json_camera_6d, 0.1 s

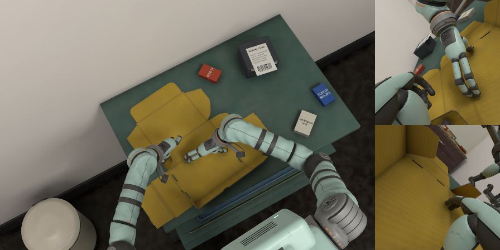R 66 110 1769, 2 36 93, -96 26 -8, 81, tips 14 -31 89, 18 110 90, 4 109 91. L -52 89 1721, 12 26 96, -57 81 -15, 30, tips 13 -10 91, 13 -69 92, 5 -36 62. Base. Camera 2469, -5 -36 -93
{"right": {"position": [0.066, 0.110, 1.769], "rotation": [0.272, 0.894, -0.356, -0.962, 0.262, -0.077], "gripper": 0.081, "thumb": [0.014, -0.031, 0.089], "index": [0.018, 0.110, 0.090], "middle": [0.004, 0.109, 0.091]}, "left": {"position": [-0.052, 0.089, 1.721], "rotation": [0.812, 0.528, -0.248, -0.571, 0.807, -0.150], "gripper": 0.030, "thumb": [0.013, -0.010, 0.091], "index": [0.013, -0.069, 0.092], "middle": [0.005, -0.036, 0.062]}, "base": [0.000, 0.000, 0.000]}

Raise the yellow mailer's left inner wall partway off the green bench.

{"right": {"position": [0.068, 0.115, 1.779], "rotation": [0.274, 0.890, -0.364, -0.960, 0.278, -0.042], "gripper": 0.081, "thumb": [0.014, -0.031, 0.089], "index": [0.018, 0.110, 0.090], "middle": [0.004, 0.106, 0.094]}, "left": {"position": [-0.071, 0.105, 1.705], "rotation": [0.809, 0.531, -0.253, -0.574, 0.805, -0.146], "gripper": 0.030, "thumb": [0.013, -0.010, 0.091], "index": [0.013, -0.068, 0.091], "middle": [0.005, -0.036, 0.062]}, "base": [0.000, 0.000, 0.000]}
